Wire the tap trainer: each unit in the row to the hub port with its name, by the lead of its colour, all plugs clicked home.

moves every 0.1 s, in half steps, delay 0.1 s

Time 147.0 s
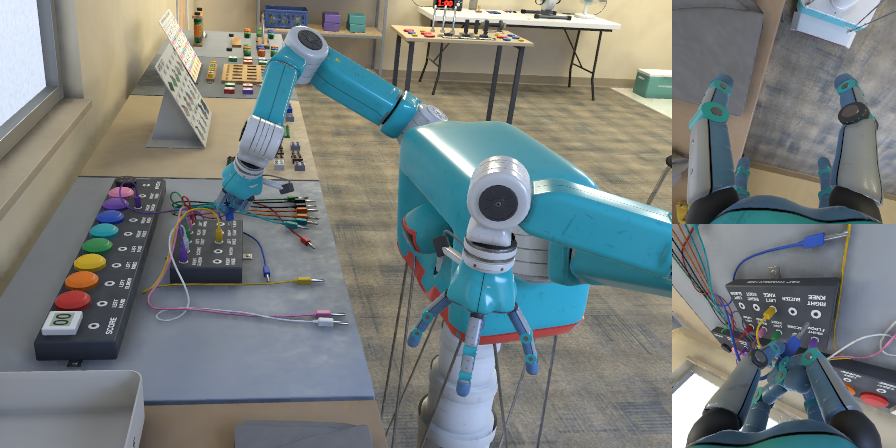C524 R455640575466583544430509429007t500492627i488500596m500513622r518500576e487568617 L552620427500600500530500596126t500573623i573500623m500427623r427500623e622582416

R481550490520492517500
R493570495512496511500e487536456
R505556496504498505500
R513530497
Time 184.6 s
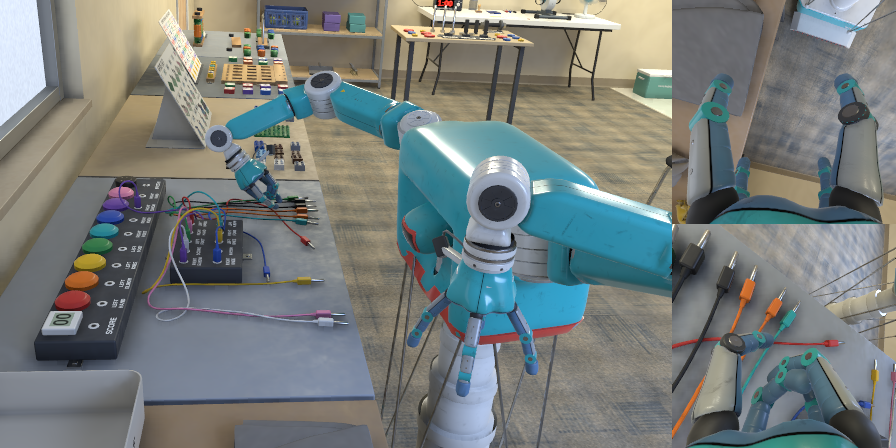C524 R474669651570571489485499401025t500476623i488500596m500515623r518500576e501602673 L552620427500600500530500596126t500573623i573500623m500427623r427500623e622582416

hold
hold
R501498502
hold
hold
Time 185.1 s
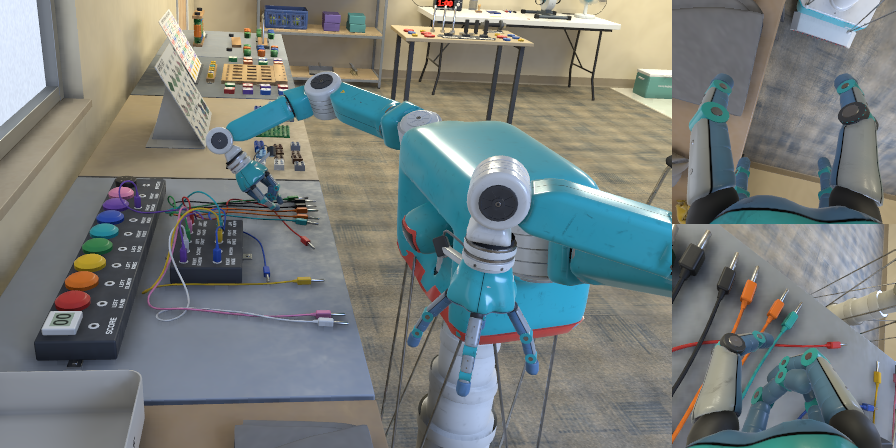C524 R474669651570570489485500401025t500476623i488500596m500515623r518500576e501602672 L552620427500600500530500596126t500573623i573500623m500427623r427500623e622582416

R525506492501502502500
R552514484
R563518481
R558518482498502501500e527486519
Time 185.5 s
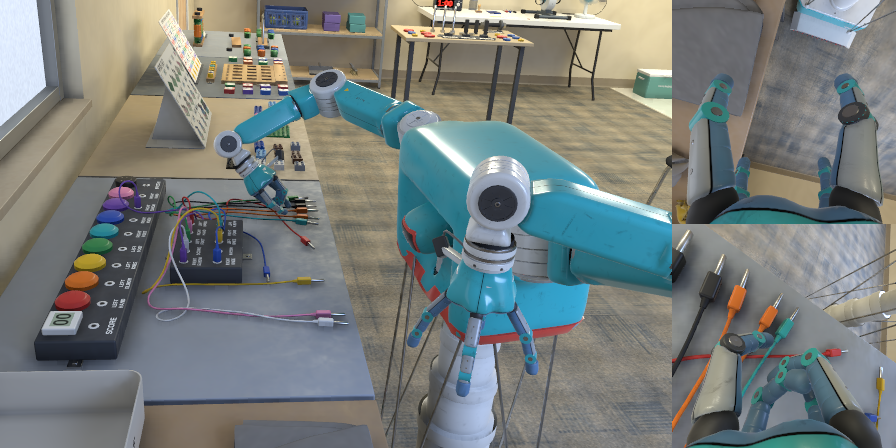C524 R481672649570571489484500401025t500476623i488500596m500515623r518500576e505601675 L552620427500600500530500595126t500573623i573500623m500427623r427500623e622582416

R535518489
R512516495
R500514494
R499506490
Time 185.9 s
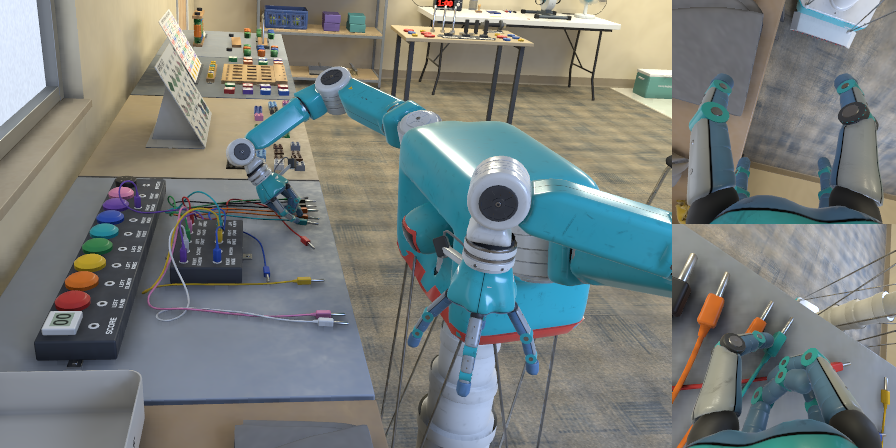C524 R487676647569571488483500401025t500476623i488500596m500515623r518500576e508600678 L552620427500600500530500595126t500573623i573500623m500427623r427500623e622582416

R498500486
R497500484t500503498
R498504488t500504497
R499508496t500507495
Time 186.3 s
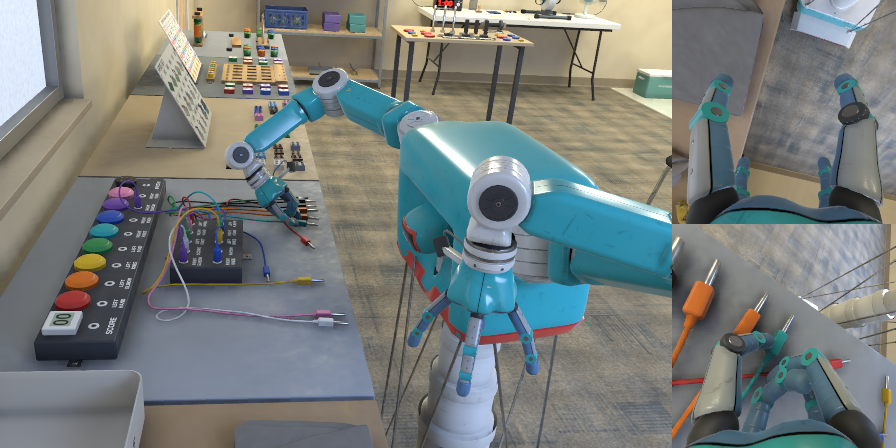C524 R487677644569571488484500401024t500477622i488500596m500515623r518500576e506601677 L552620427500600500530500595126t500573623i573500623m500427623r427500623e622582416

R500506500t500503498
Rt500499500
Rt500500499
Rt500502497
Rt500486501m500491499
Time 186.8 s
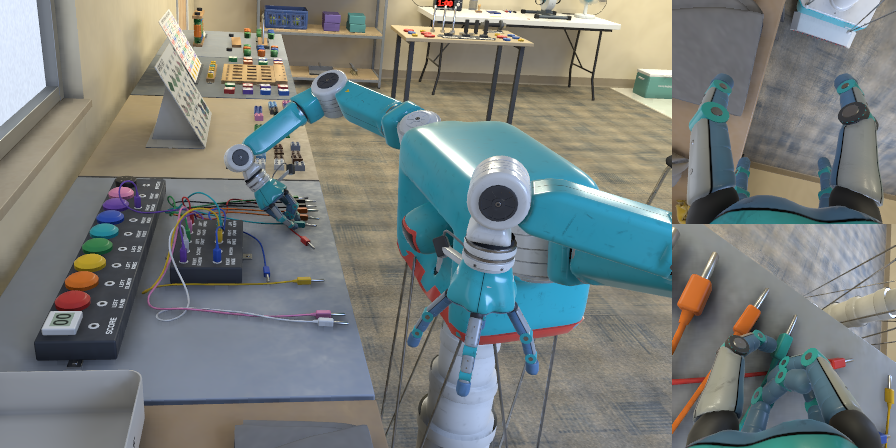C524 R487678644569571488483500401021t500480619i488500596m500515623r518500576e506601676 L552620427500600500530500596126t500573623i573500623m500427623r427500623e622582416

Rt500495498m500484492
Rt500515497m500484491
Rt500520499m500487492
Rt500519498m500491494
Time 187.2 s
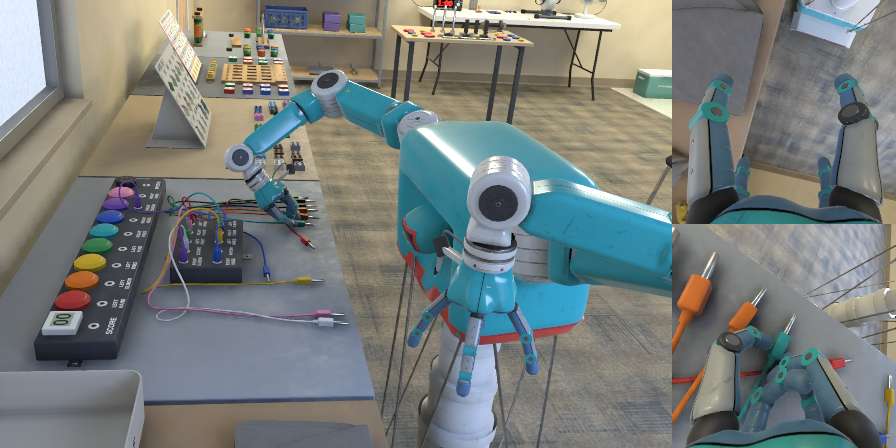C524 R487678644569571488483500401011t500478617i488500596m500503618r518500576e506601676 L552620427500600500530500596126t500573623i573500623m500427623r427500623e622582416

Rt500522493m500485490
Rt500526486
Rt500527484
Rt500527483
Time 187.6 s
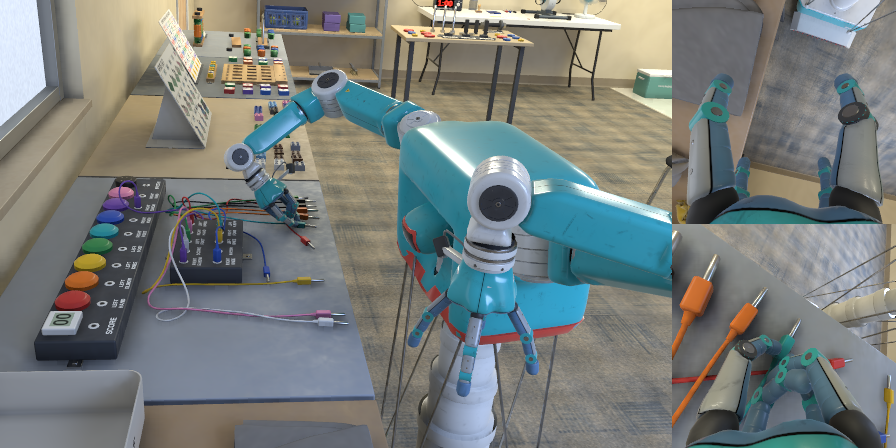C524 R487678644569571488484500401008t500488621i488500596m500509621r518500576e506601677 L552620427500600500530500596126t500573623i573500623m500427623r427500623e622582416

Rt500527482
Rt500526481
hold
hold
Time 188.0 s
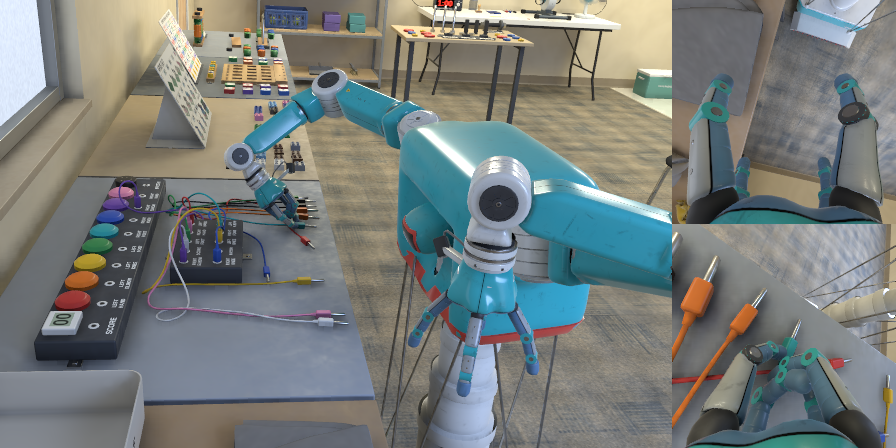C524 R487677644569571488483500401007t500496620i488500596m500517624r518500576e506601677 L552620427500600500530500596126t500573623i573500623m500427623r427500623e622582416

R499472496
R494440492501502502500
R474418488503506510500
R455420478504510520500t500493505i494500487
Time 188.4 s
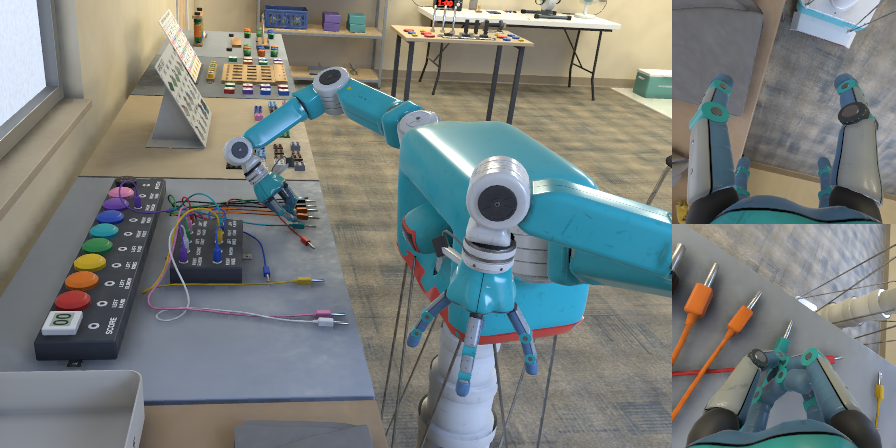C524 R486671644569571488483500401000t500506614i488500596m500512623r518500576e507599677 L552620427500600500530500595126t500573623i573500623m500427623r427500623e622582416

R443440473506514526500
R439460471507516530500t500492506
R439472471509518532500
R441476471509518532500t500499500e495480491
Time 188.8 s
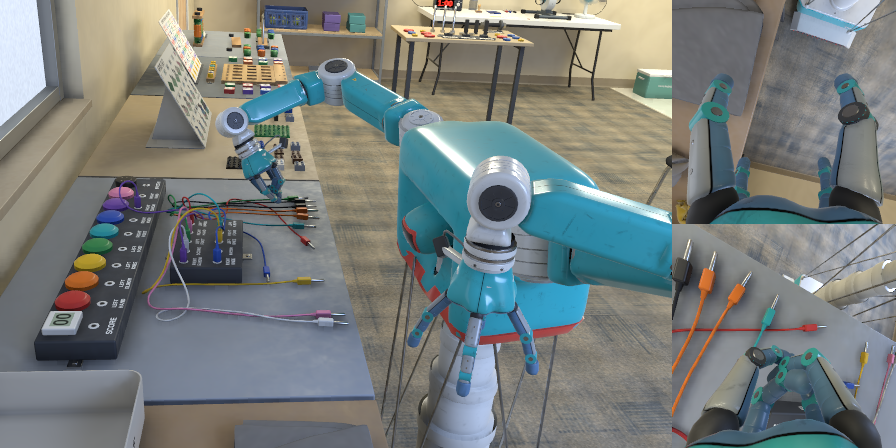C524 R474659638554583485474500403000t500500617i488500596m500508622r518500576e508593677 L552620427500600500530500596126t500573623i573500623m500427623r427500623e622582416

R440478470510516531500t500501499
R439476471512516532500
R440478472512518532500t500502499
R440478470512518532500
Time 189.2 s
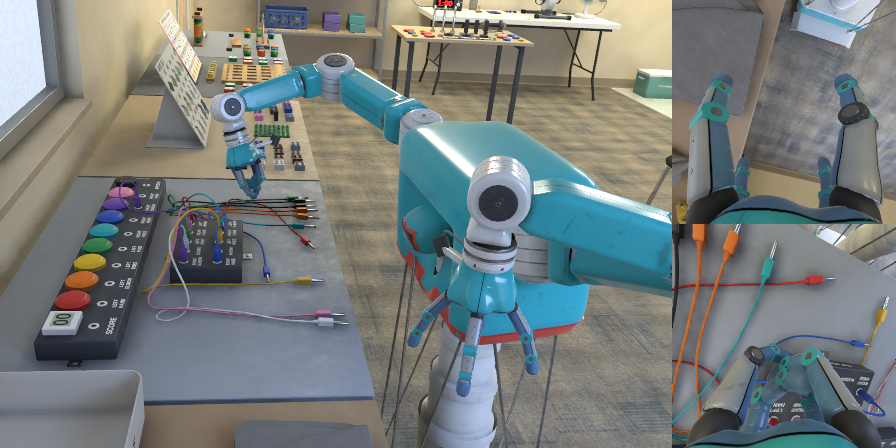C524 R461655631531594487462499408000t500499617i488500596m500507621r518500576e506590674 L552620427500600500530500595126t500573623i573500623m500427623r427500623e622582416

R442478468513516531500
R440476467515516530500
R440478470515516530500
R440478470516518531500e473486468
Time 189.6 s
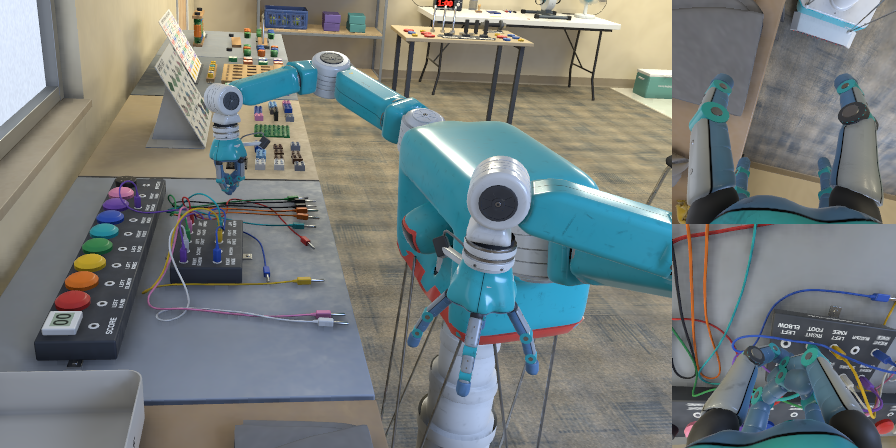C524 R447651624507600493451498413000t500499617i488500596m500507621r518500576e502588670 L552620427500600500530500595126t500573623i573500623m500427623r427500623e622582416

R440478470517518530500e472484464
R439478468519516529500
R439480468519516529500t500501500
R440480467519516529500
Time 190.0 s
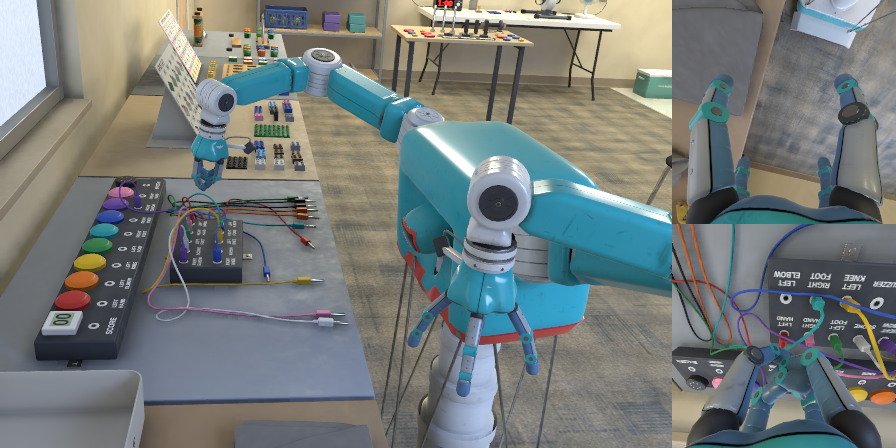C524 R433646618485599506441496419000t500499617i488500596m500507621r518500576e496585662 L552620427500600500530500596126t500573623i573500623m500427623r427500623e622582416

R440480467519516529500
R439480468520516527500
R439480468522516526500t500501501
R439480468522516526500e465496422
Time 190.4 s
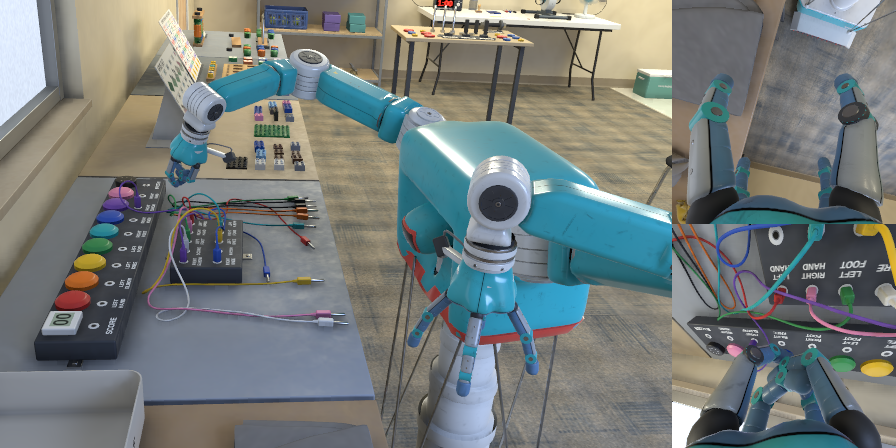C524 R420643611467592522433494426000t500499617i488500596m500506621r518500576e488585650 L552620427500600500530500596126t500573623i573500623m500427623r427500623e622582416

R437480467522516526500
R436484465524516525500t500500501
R435508466521514522500t500500502
R436534468518512519500t500499502
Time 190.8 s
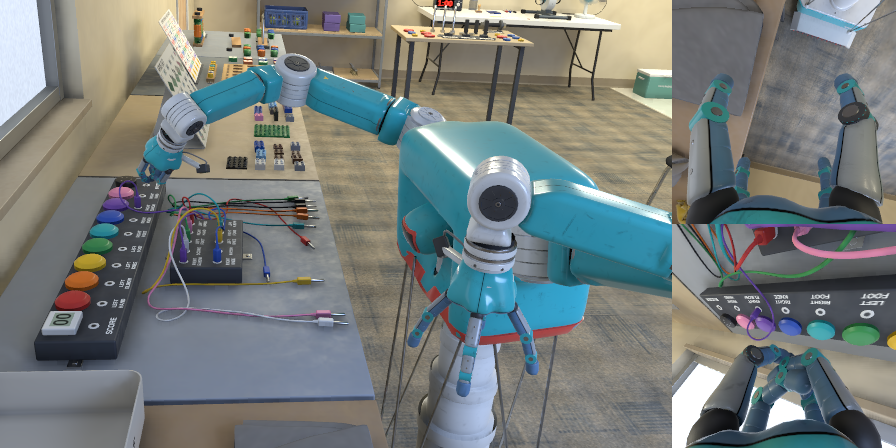C524 R406639604454579541426492433000t500499617i488500596m500507621r518500576e482586632 L552620427500600500530500596126t500573623i573500623m500427623r427500623e622582416

R456560479512508511500
R484570490507502505500t500501500
R503554497t500502499
R512530498
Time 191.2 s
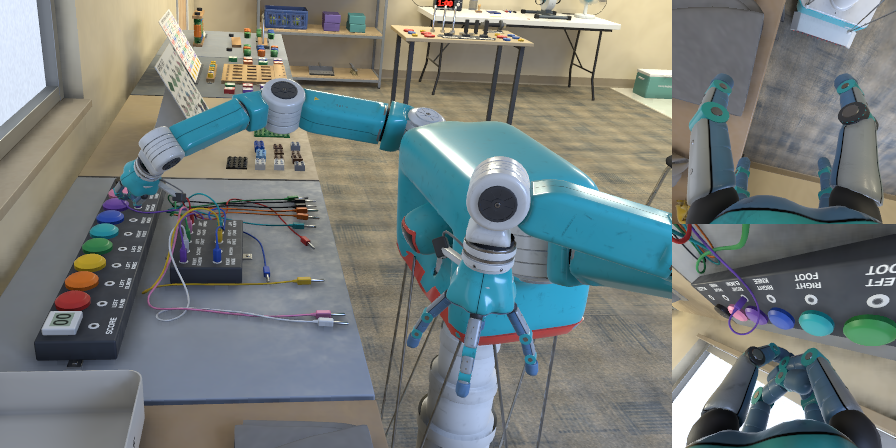C524 R396650599450570551423491437000t500499618i488500596m500507621r518500576e478597617 L552620426500600500530500596126t500573623i573500623m500427623r427500623e622582416

R512512495t500502499
R509504498
hold
R503498500
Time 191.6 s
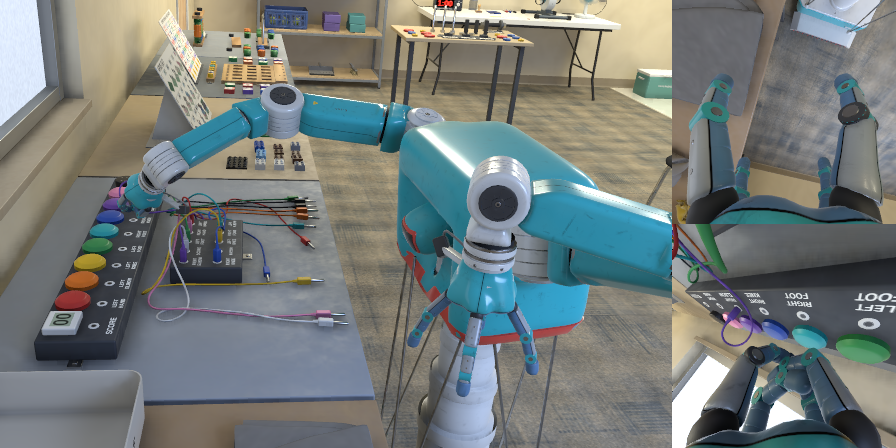C524 R398655598450570551423491436000t500499617i488500596m500507621r518500576e478599617 L552620427500600500530500596126t500573623i573500623m500427623r427500623e622582416

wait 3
Rt500486503m500508502
Rt500485503
Rt500485502m500508502
Rt500491500
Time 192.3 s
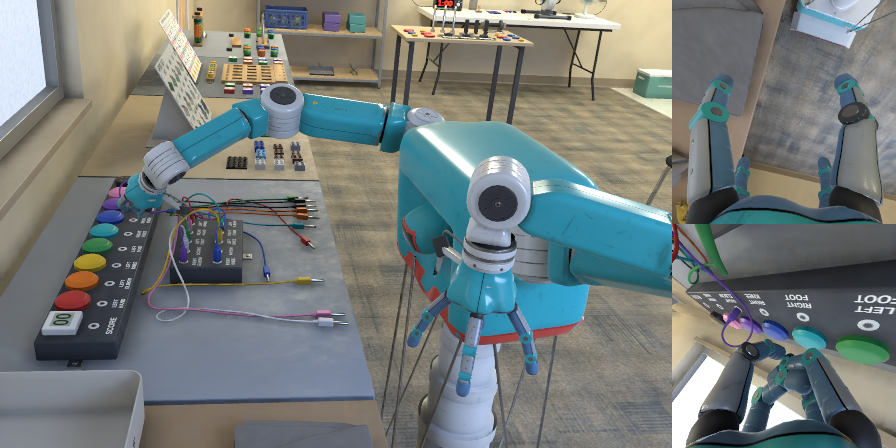C524 R398655598450570551423491436007t500489619i488500596m500510622r518500576e478599617 L552620427500600500530500595126t500573623i573500623m500427623r427500623e622582416

Rt500496499
Rt500498498
hold
Rt500500499
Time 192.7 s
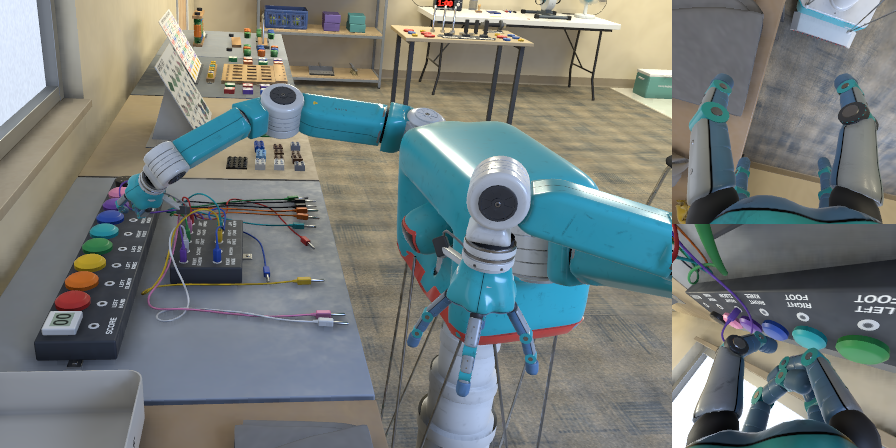C524 R398655598450570551423491436020t500481618i488500596m500515623r518500576e478599617 L552620427500600500530500595126t500573623i573500623m500427623r427500623e622582416

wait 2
R506460495e504470502 Le500500500
R515422490496498498500
R531408497489492491500t500499501
R545424509483486483500
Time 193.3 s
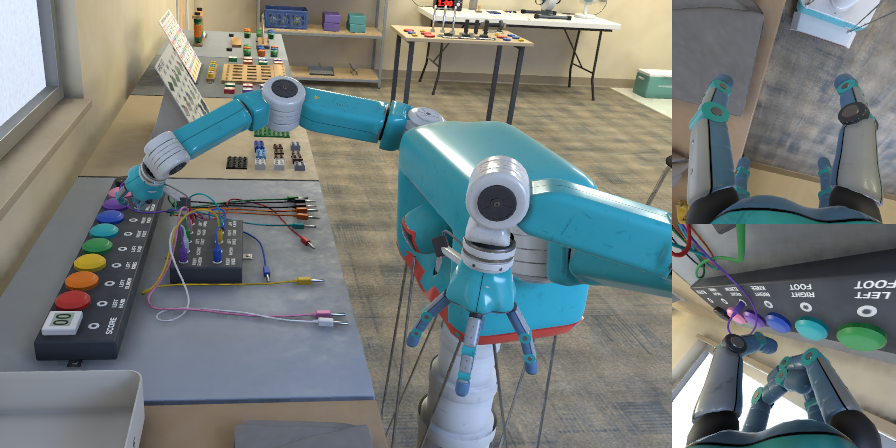C524 R399647597450571550424491436019t500481618i488500596m500515623r518500576e478593618 L552620427500600500530500596126t500573623i573500623m500427623r427500623e622582416

R550452525479482478500t500499501
R554482533478482477500t500499501
R555500537478482477500t500499501
R552506537479482476500t500499502
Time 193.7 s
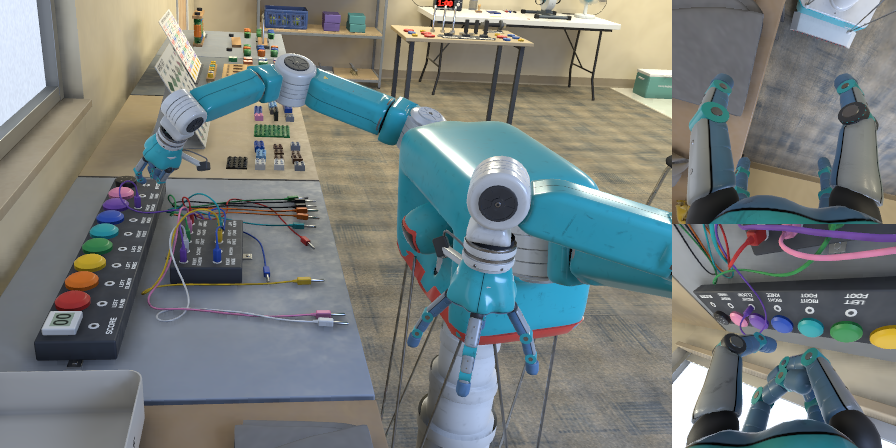C524 R410637601457584534430493429021t500480619i488500596m500515623r518500576e483584635 L552620427500600500530500595126t500573623i573500623m500427623r427500623e622582416

R552508537480480473500t500498502e531496568
R554506538481480471500
R554506538482480473500t500498501
R551508538482482473500t500498501
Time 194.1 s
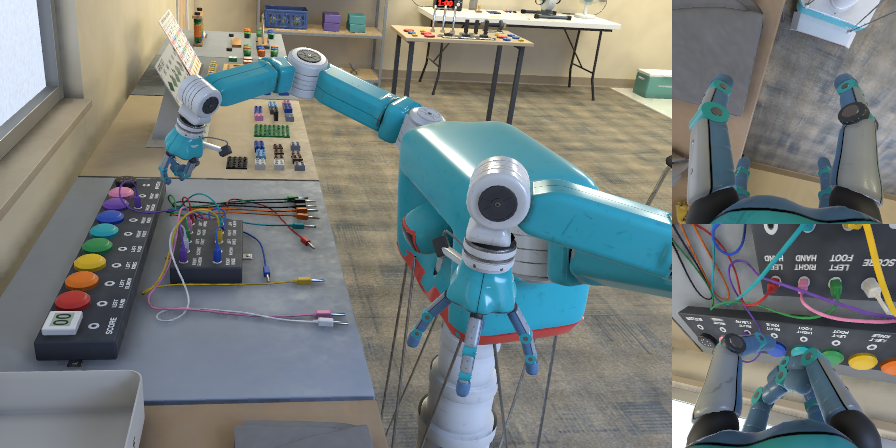C524 R421639609471594515440494420022t500478621i488500596m500515623r518500576e489584651 L552620427500600500530500596126t500573623i573500623m500427623r427500623e622582416

R551510538484482472500t500498501
R552510537485480470500
R552508537485480470500
R551508535485480470500
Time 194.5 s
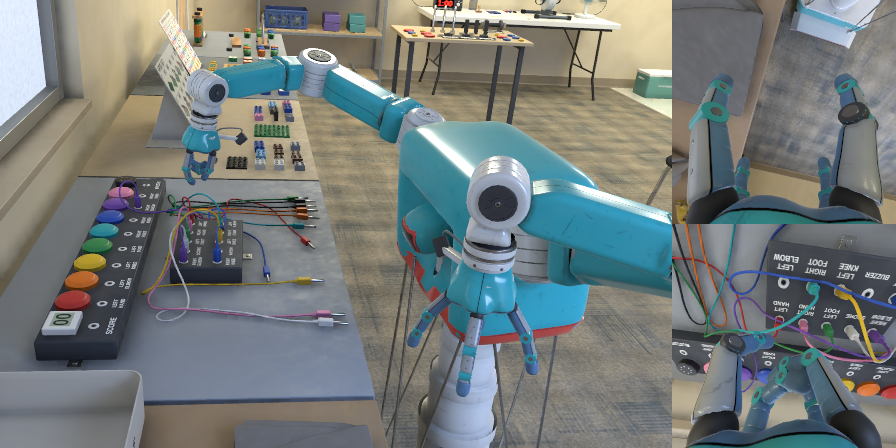C524 R432642617490599501451496413025t500476622i488500596m500515623r518500576e495586661 L552620427500600500530500596126t500573623i573500623m500427623r427500623e622582416

R551510535488480471500
R551510535490480469500
R552510537490482469500e513502515
R551510535490482469500e510504512
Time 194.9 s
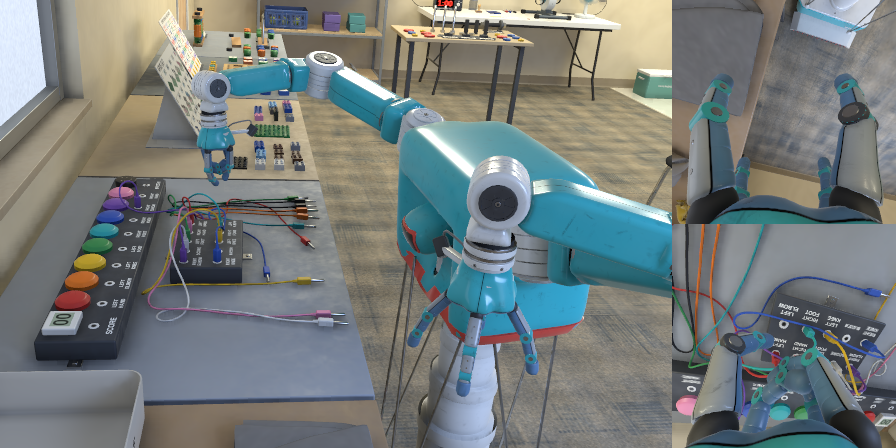C524 R444644624513599493463498407025t500476622i488500596m500515623r518500576e499588666 L552620427500600500530500595126t500573623i573500623m500427623r427500623e622582416

R551510535493480470500
R550512534494480468500
R550512534494480468500
R550514534494480468500
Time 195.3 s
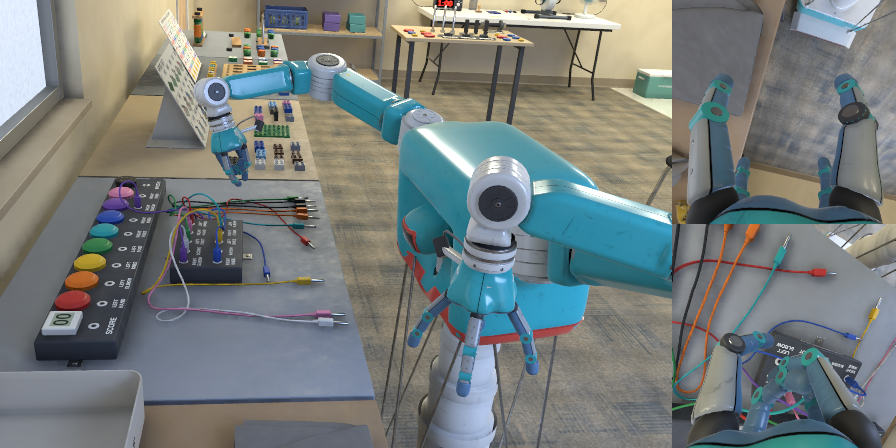C524 R455647632536593490476499403025t500476622i488500596m500515623r518500576e500590669 L552620427500600500530500596126t500573623i573500623m500427623r427500623e622582416

R548520532496480467500
R546532526497480469500
R542550522498480470500
R540566519498482470500
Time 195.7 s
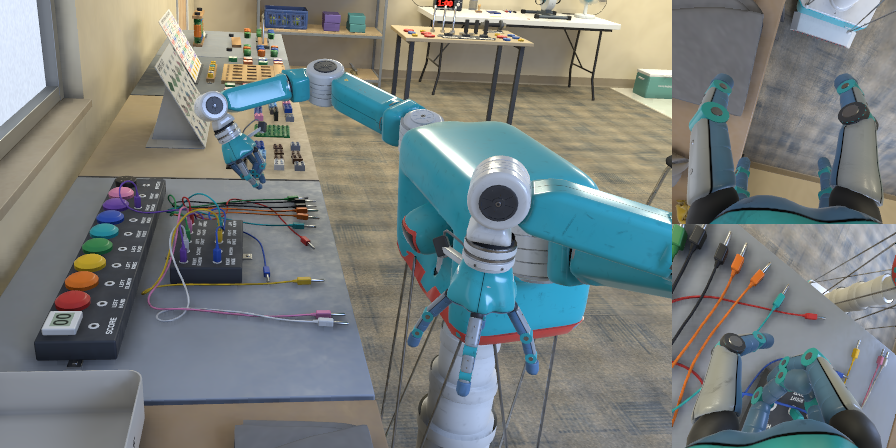C524 R465652639558581495491500400025t500476622i488500596m500515623r518500576e500594670 L552620427500600500530500596126t500573623i573500623m500427623r427500623e622582416

R529574512499488480500e484538490
R518570506499492490500e484528490
R510544502e492516494
R506518500502500499500e499512498
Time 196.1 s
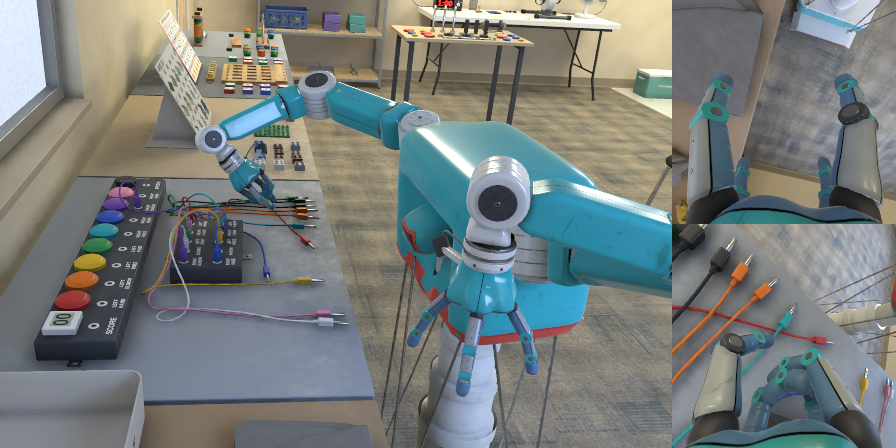C524 R472666642570571500501500400025t500476622i488500596m500515623r518500576e497601668 L552620427500600500530500595126t500573623i573500623m500427623r427500623e622582416

R502504499e500506500
R500500500e499500498
hold
hold
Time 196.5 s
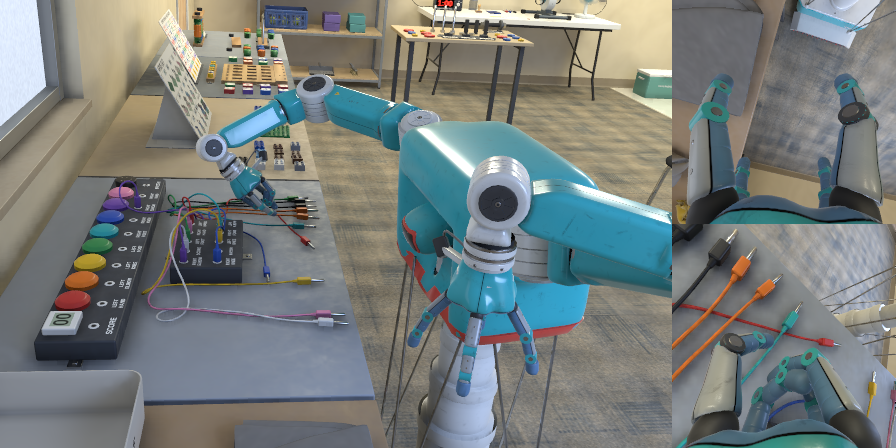C524 R472669642571571501501500400025t500476622i488500596m500515623r518500576e496603667 L552620427500600500530500595126t500573623i573500623m500427623r427500623e622582416

hold
R527506498
R556514497
R567518498
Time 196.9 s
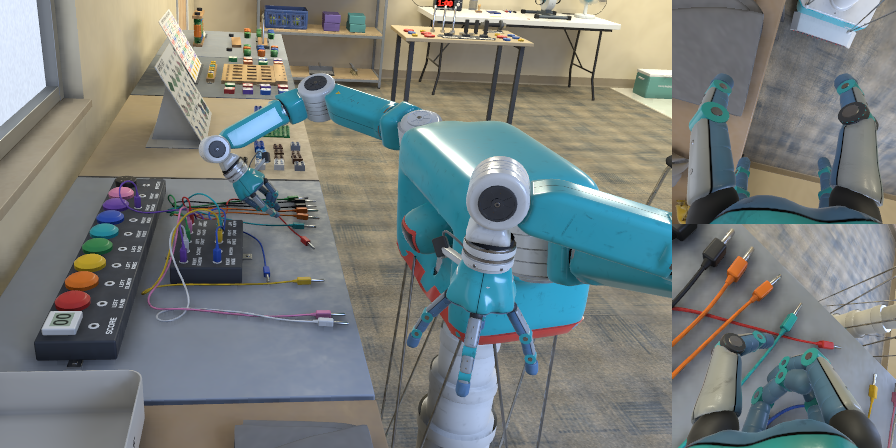C524 R476670642571571501501500400025t500476622i488500596m500515623r518500576e497602668 L552620427500600500530500596126t500573623i573500623m500427623r427500623e622582416

R561518498
R538518499
R513516500
R500514500
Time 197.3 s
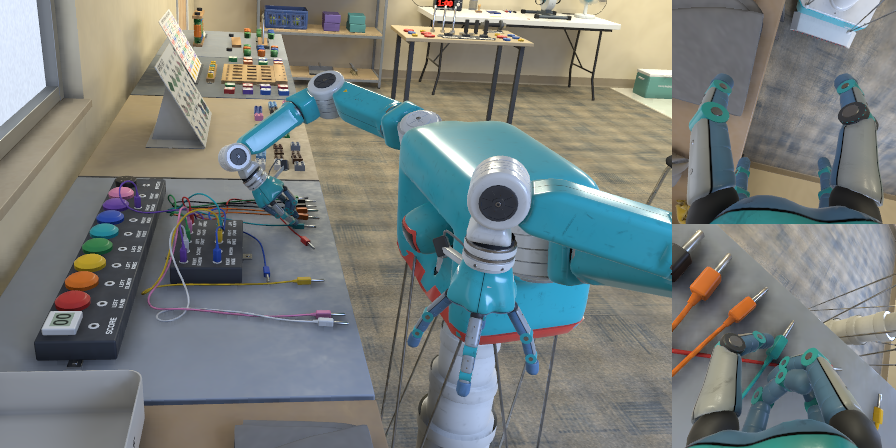C524 R486675642571571501501500400025t500476622i488500596m500515623r518500576e503602674 L552620427500600500530500596126t500573623i573500623m500427623r427500623e622582416

R500512500
R501510502
R501508502
hold
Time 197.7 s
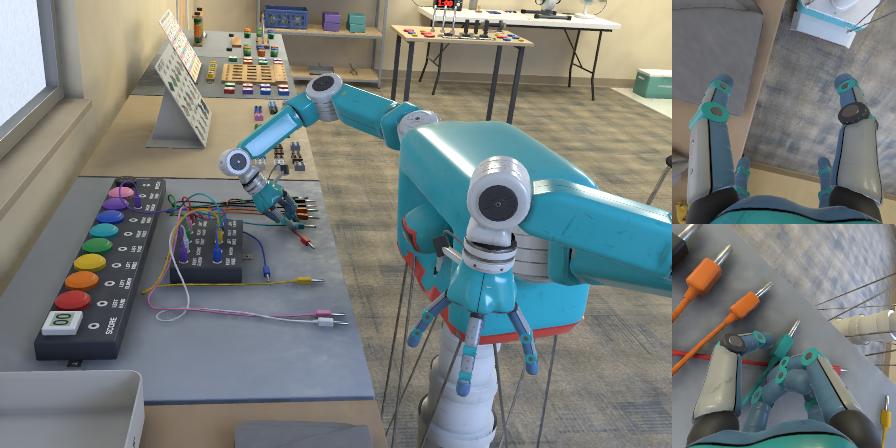C524 R486678642571571501501500400025t500476622i488500596m500515623r518500576e503603674 L552620427500600500530500595126t500573623i573500623m500427623r427500623e622582416

hold
hold
Rt500514501m500485493
Rm500484492
Rt500516499m500485492
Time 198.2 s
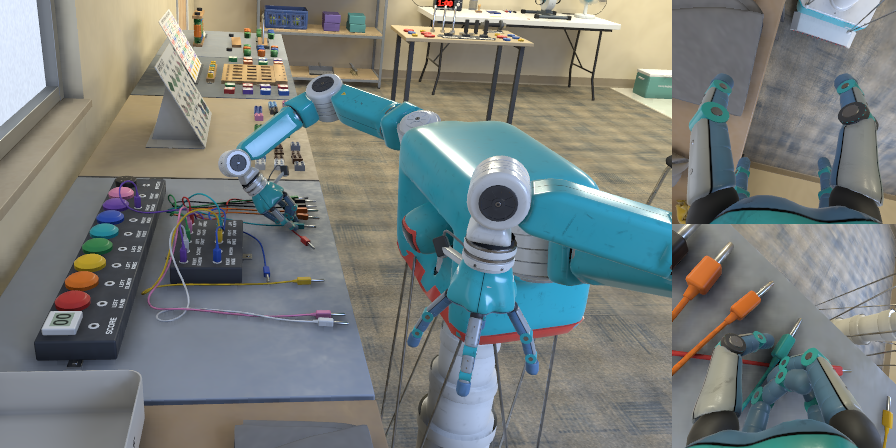C524 R486678642571571501501500400020t500479623i488500596m500512622r518500576e503604674 L552620427500600500530500596126t500573623i573500623m500427623r427500623e622582416

Rt500520494m500485491
Rt500526487m500484489
Rt500529483
Rt500529483
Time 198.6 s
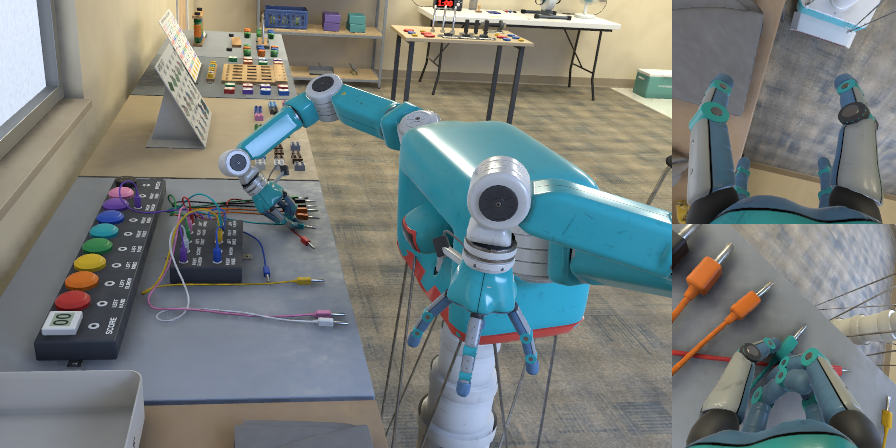C524 R486678642571571501501500400007t500487626i488500596m500508620r518500576e503603674 L552620427500600500530500596126t500573623i573500623m500427623r427500623e622582416

Rt500529483
Rt500526484
hold
hold
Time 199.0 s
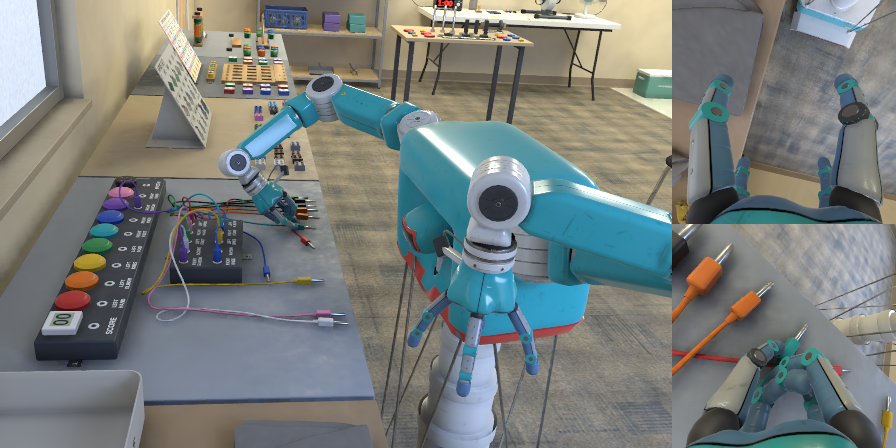C524 R486678642571571501501500400007t500492626i488500596m500513622r518500576e503603674 L552620427500600500530500596126t500573623i573500623m500427623r427500623e622582416

R497466497498502501500
R490430495498502504500
R470414486500504513500
R451420476501508523500e500462494
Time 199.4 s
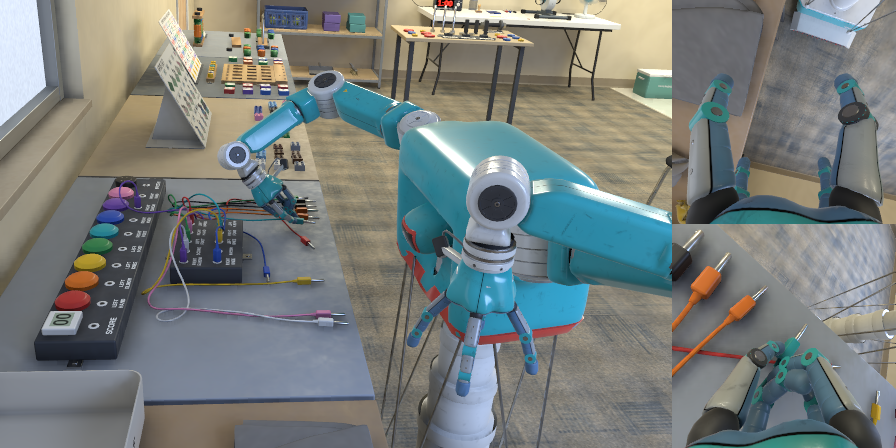C524 R485671641570572500500500400007t500492626i488500596m500513622r518500576e504600675 L552620427500600500530500596126t500573623i573500623m500427623r427500623e622582416

R437440472502512530500e498464491
R434460472504514533500
R434470469507514536500
R434474469507514536500
